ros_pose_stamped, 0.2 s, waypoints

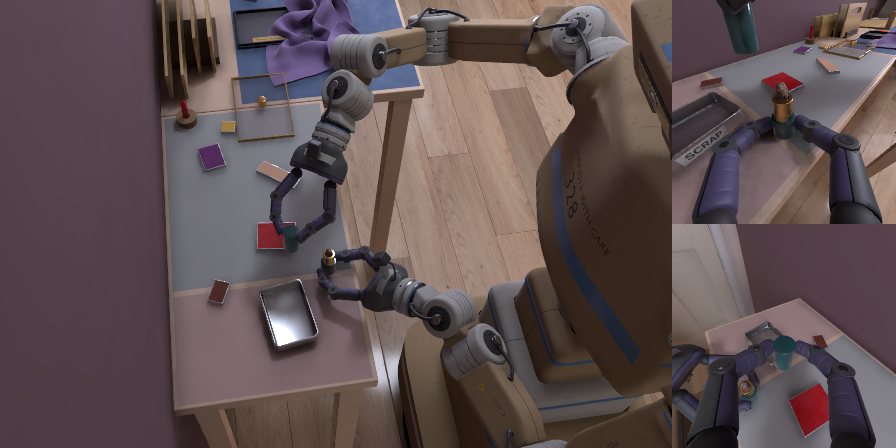R 520 -124 124, 48 75 -45, 84 -54 -1, 19, tips 0 -18 146, 0 18 146. L 458 -110 17, 69 -64 -34, -68 -73 0, 21, tips 0 18 146, 0 -19 146. Base. Camera 565 471 1103, -10 -52 -85, -99 15 3
right_pose: {position: {x: 0.5203, y: -0.1243, z: 0.1237}, orientation: {x: -0.749, y: -0.406, z: -0.459, w: 0.253}}
right_gripper: {position: 0.0190}
right_thumb: {thumb_x: 0.0000, thumb_y: -0.0177, thumb_z: 0.1457}
right_index: {index_x: 0.0000, index_y: 0.0179, index_z: 0.1461}
left_pose: {position: {x: 0.4575, y: -0.1101, z: 0.0173}, orientation: {x: 0.762, y: -0.301, z: 0.533, w: 0.210}}
left_gripper: {position: 0.0209}
left_thumb: {thumb_x: 0.0000, thumb_y: 0.0184, thumb_z: 0.1458}
left_index: {index_x: 0.0000, index_y: -0.0190, index_z: 0.1464}
base: {forward: 0.0000, left: 0.0000, turn_left: 0.000}

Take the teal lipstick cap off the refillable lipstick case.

right_pose: {position: {x: 0.5633, y: -0.1293, z: 0.1028}, orientation: {x: -0.749, y: -0.409, z: -0.458, w: 0.249}}
right_gripper: {position: 0.0039}
right_thumb: {thumb_x: 0.0000, thumb_y: -0.0037, thumb_z: 0.1407}
right_index: {index_x: 0.0000, index_y: -0.0031, index_z: 0.1381}
left_pose: {position: {x: 0.4579, y: -0.1102, z: 0.0167}, orientation: {x: 0.762, y: -0.301, z: 0.533, w: 0.209}}
left_gripper: {position: 0.0056}
left_thumb: {thumb_x: 0.0000, thumb_y: 0.0111, thumb_z: 0.1435}
left_index: {index_x: 0.0000, index_y: -0.0060, index_z: 0.1414}
base: {forward: 0.0001, left: -0.0001, turn_left: 0.000}
